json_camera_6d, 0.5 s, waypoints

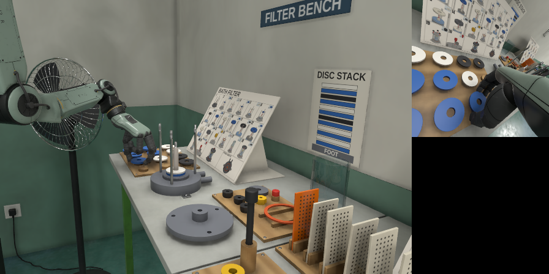R -238 75 1108, -1 97 23, 94 9 -34, 52, tips 19 20 149, 31 92 150, 8 92 150, -13 48 79. Base. Camera 353, 1 -97 -23
{"arm": {"position": [-0.238, 0.075, 1.108], "rotation": [0.352, -0.213, 0.911, 0.936, 0.093, -0.340], "gripper": 0.052, "thumb": [0.019, 0.020, 0.149], "index": [0.031, 0.092, 0.150], "middle": [0.008, 0.092, 0.150], "ring": [-0.013, 0.048, 0.079]}, "base": [0.000, 0.000, 0.000]}

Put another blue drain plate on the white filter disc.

{"arm": {"position": [-0.238, 0.059, 1.104], "rotation": [0.352, -0.215, 0.911, 0.936, 0.093, -0.340], "gripper": 0.035, "thumb": [0.020, 0.034, 0.147], "index": [0.030, 0.085, 0.149], "middle": [0.008, 0.085, 0.148], "ring": [-0.013, 0.048, 0.075]}, "base": [0.000, 0.000, 0.000]}
